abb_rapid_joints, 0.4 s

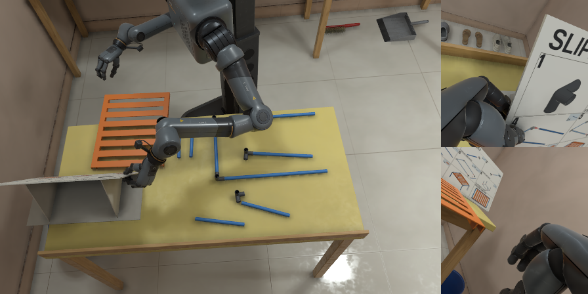R joints -28 22 -14 135 29 -30 -15, 465 -173 785, 52 26 -82, 74 35 58, 35, tips 16 21 123, 26 72 124, 6 72 124, -13 40 67. L joints -12 52 17 122 50 -66 109, 549 430 918, 61 -62 -50, -39 -78 49, 0, tips 17 -39 123, 24 -53 124, 6 -53 124, -13 -41 58. Torso joints 566. Base. Camera 453 1108 2051, -18 -47 -86, -89 46 -6
T_ROB_R: MoveAbsJ [-28.3,22.1,-14.2,134.8,29.5,-30.3,-15.2], vmax, fine, tool0;
T_ROB_R: g_MoveTo 34.8;
T_ROB_R: Set_thumb [16.3,20.8,123.3];
T_ROB_R: Set_index [25.8,72.0,124.3];
T_ROB_R: Set_middle [5.6,72.4,124.1];
T_ROB_R: Set_ring [-13.1,40.1,66.5];
T_ROB_L: MoveAbsJ [-11.6,52.5,17.1,122.2,50.1,-65.8,109.2], vmax, fine, tool0;
T_ROB_L: g_MoveTo 0.0;
T_ROB_L: Set_thumb [16.7,-39.1,123.0];
T_ROB_L: Set_index [24.0,-53.2,124.4];
T_ROB_L: Set_middle [5.6,-53.0,124.2];
T_ROB_L: Set_ring [-13.4,-41.1,58.4];
Set_torso [566.0];
Set_base [0.0,0.0,0.0];

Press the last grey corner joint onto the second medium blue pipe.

T_ROB_R: MoveAbsJ [-28.3,22.0,-14.2,134.9,29.4,-30.3,-15.2], vmax, fine, tool0;
T_ROB_R: g_MoveTo 34.5;
T_ROB_R: Set_thumb [16.5,20.9,123.3];
T_ROB_R: Set_index [25.8,71.5,124.2];
T_ROB_R: Set_middle [5.6,73.1,124.2];
T_ROB_R: Set_ring [-13.1,40.1,66.6];
T_ROB_L: MoveAbsJ [-18.9,50.2,24.3,125.8,53.7,-66.1,105.1], vmax, fine, tool0;
T_ROB_L: Set_thumb [19.8,-58.1,114.8];
T_ROB_L: Set_index [23.1,-43.6,120.5];
T_ROB_L: Set_middle [5.6,-44.4,119.2];
T_ROB_L: Set_ring [-13.3,-41.5,57.6];
